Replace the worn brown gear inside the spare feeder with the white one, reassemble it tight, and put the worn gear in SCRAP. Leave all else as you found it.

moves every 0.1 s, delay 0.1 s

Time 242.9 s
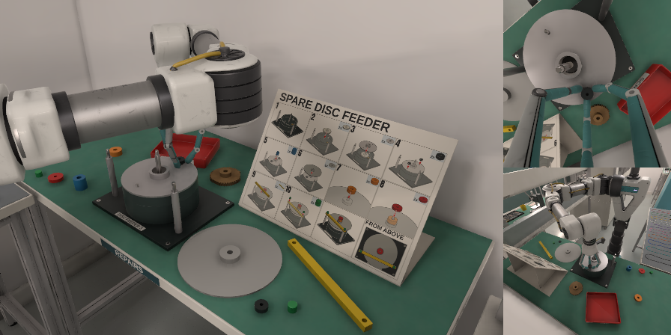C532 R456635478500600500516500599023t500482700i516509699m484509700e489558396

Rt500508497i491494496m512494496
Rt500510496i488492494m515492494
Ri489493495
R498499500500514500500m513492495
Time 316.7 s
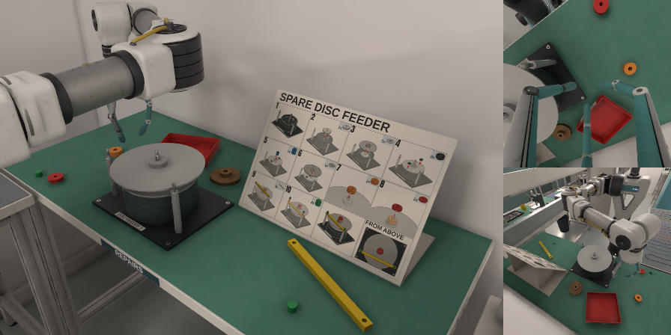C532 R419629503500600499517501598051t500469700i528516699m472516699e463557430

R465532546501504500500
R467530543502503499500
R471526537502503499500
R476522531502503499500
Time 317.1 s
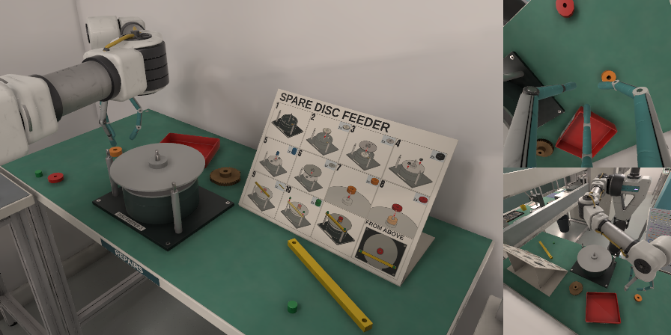C532 R406641521499600498522502597051t500469700i528516699m472516699e445563442

R481517524501504500500
R486512517501504500500
R491507510
hold
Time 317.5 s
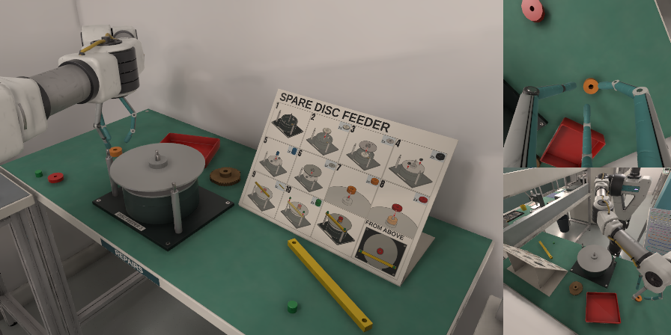C532 R399648530500600499526501596051t500469700i528516699m472516699e430567447

hold
hold
hold
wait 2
R500499499
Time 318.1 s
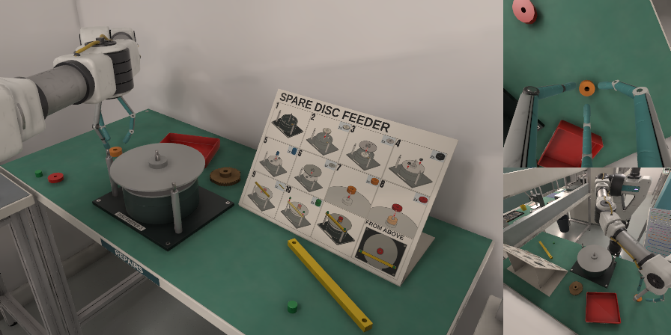C532 R398649532500600500527500596051t500469700i528516699m472516699e429568448

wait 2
R500504499
R500511499
R500516499
R499517499
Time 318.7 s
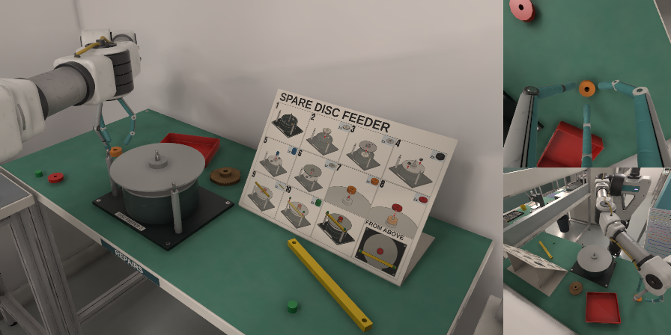C532 R399651532500600500527500596051t500469700i528516699m472516699e428568448

R499514499
R499511499t500503500i498499500m502499500
R499508499t500505500i494496500m507496500
R499505499t500505500i491495500m509495500
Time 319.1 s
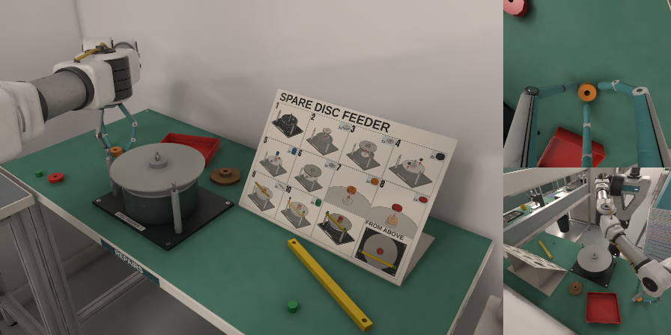C532 R399656532500600500527500596048t500470699i527516699m473516699e427571448

Rt500505500i497498500m504498500
Rt500505500i497498500m503498500
Rt500503499i497498499m504498499
Rt500507498i490494497m510494497
Rt500511497i486492496m514492496
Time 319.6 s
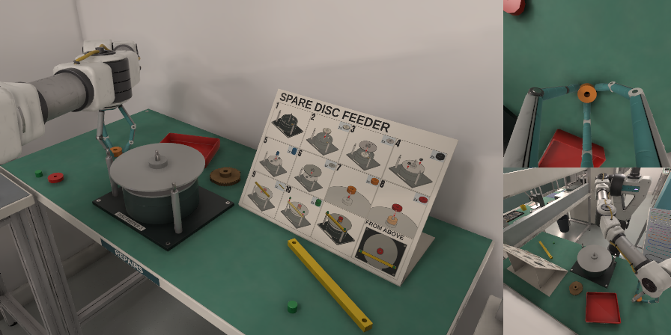C532 R398657532500600500527500596035t500477700i521512699m480512699e427572448

hold
R499496499
R500492499500499500500
R502485496500498500500i488492496m512492496
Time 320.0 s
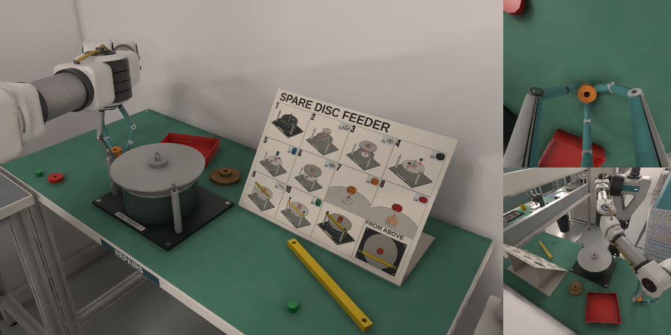C532 R399657532500600500527500596031t500478699i519511699m481511699e427572448

R506477490500497500500
R513470480500496500500
R522465467
R530462457500497500500
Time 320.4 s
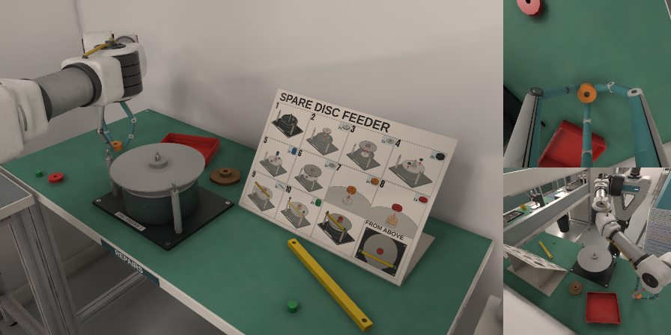C532 R401650528500600500524500597031t500478699i519511699m481511699e433569446

R534461451500497500500
R536460449499496500500
R536460448499496500500
R536460448499496501500
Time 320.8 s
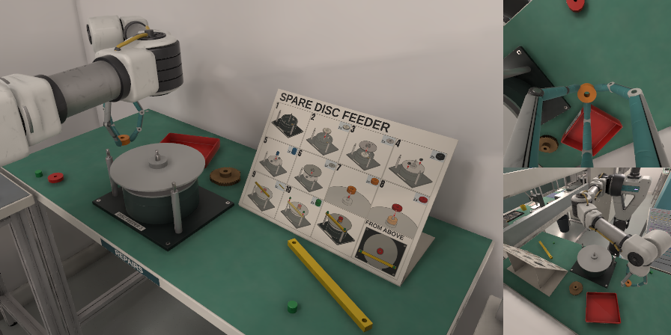C532 R413637512500600501520499598031t500478699i519511699m481511699e455561436

R535461449499497500500
R535462449498497500500
R535462449498497500500
R536463448498497500500
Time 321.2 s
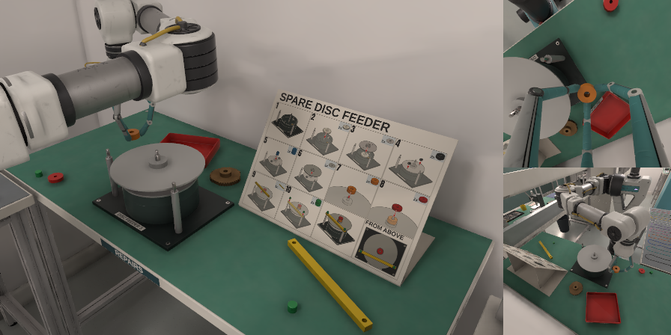C532 R425624495500600501516499599031t500478699i519511699m481511699e471554422

R536464448499497500500
R535467450499496500500
R533474452499496500500t500509497i488491496m511491496
R528486458499496500500
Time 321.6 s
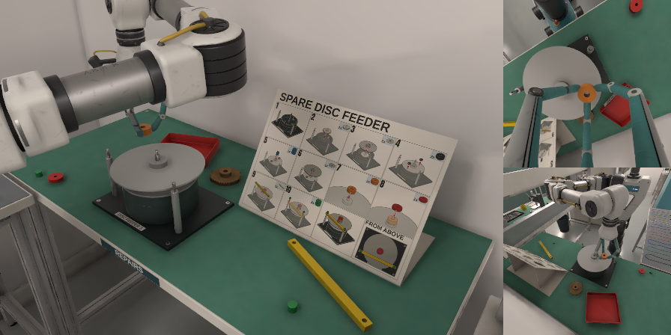C532 R437613478500600501512499599031t500478699i519511699m481511699e483549405

R523501465499497500500
R516512475499497500500e513505472
R509517485
R503514493499498500500
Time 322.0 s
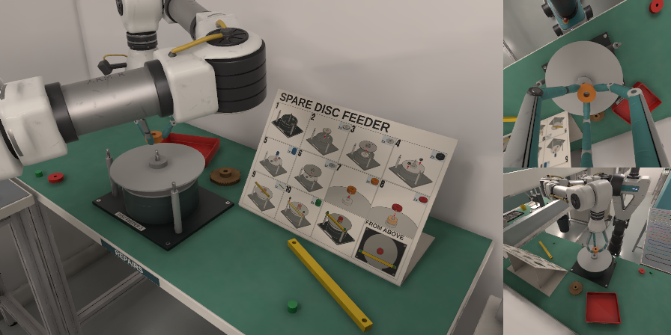C532 R445613467499600501508499600031t500477699i519511699m481510699e490550392

R500509498
R499505500
hold
hold
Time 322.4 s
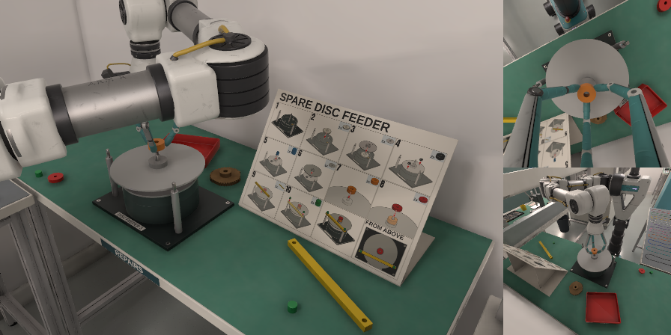C532 R446617466499600500507500600031t500477699i519511699m481510699e491551390

Ri490491497m512492496
hold
hold
hold
